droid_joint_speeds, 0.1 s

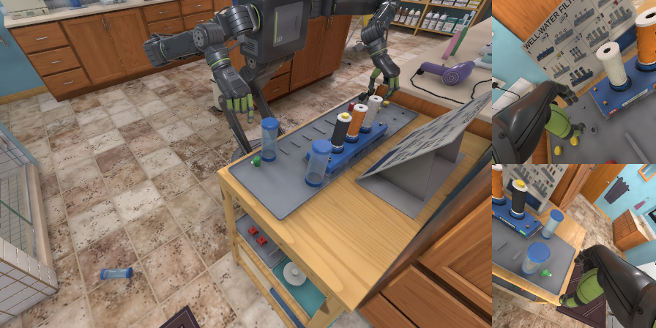R joints 124 107 -107 121 -100 72 -164, 363 -460 995, 1 1 -100, 100 -1 1, 52, tips 15 1 124, 15 92 126, 6 44 75, -10 40 66, -22 39 60. L joints 90 42 -98 114 48 -71 79, 510 119 918, 5 -2 -100, -100 5 -5, 47, tips 15 -16 124, 24 -77 125, 6 -78 125, -10 -40 66, -21 -39 60. Torso joints 386. Base. Camera 862 -816 1379, -57 42 -70, 62 78 -3

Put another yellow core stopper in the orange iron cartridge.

[0.00, 0.00, 0.00, -0.01, 0.00, 0.00, -0.01, 0.46, 0.000, 0.000, 0.000, 0.000, 0.000, 0.000, 0.000, 0.000, 0.000, 0.000, 0.000, 0.000, 0.000, 0.000, 0.000, -0.29, 0.55, -0.12, 0.14, -0.36, 0.34, -0.07, 0.52, 0.000, 0.000, 0.000, 0.000, 0.000, 0.000, 0.000, 0.000, 0.000, 0.000, 0.000, 0.000, 0.000, 0.000, 0.000, -0.001, 0.000, 0.000, 0.00]
